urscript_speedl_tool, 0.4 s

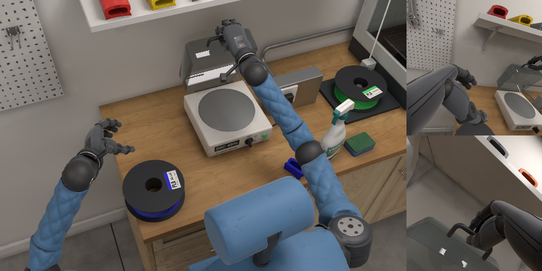R 73 884 1147, -32 52 80, -19 -86 48, 8, tips 17 31 124, 24 55 124, 6 56 123, -14 59 120. L -206 921 743, 60 62 51, 56 13 -82, 66, tips 17 -5 124, 27 -87 125, 6 -88 125, -16 -87 121. Camera 1247, 1 77 63, 100 -2 0

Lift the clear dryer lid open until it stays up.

speedl(in_tool([0.007, -0.099, -0.097, 0.01, -0.01, 0.00]), a=5) # right
rq_move(127) # right
set_thumb([0.001, -0.061, 0.001]) # right
set_index([0.007, 0.060, 0.000]) # right
set_middle([0.000, 0.054, 0.002]) # right
set_ring([-0.004, 0.043, 0.002]) # right
speedl(in_tool([-0.073, -0.024, 0.099, 0.43, -0.34, 0.42]), a=5) # left
rq_move(129) # left
set_thumb([0.001, -0.027, -0.003]) # left
set_index([-0.001, 0.016, -0.001]) # left
set_middle([0.000, 0.008, -0.001]) # left
set_ring([0.000, 0.005, 0.000]) # left
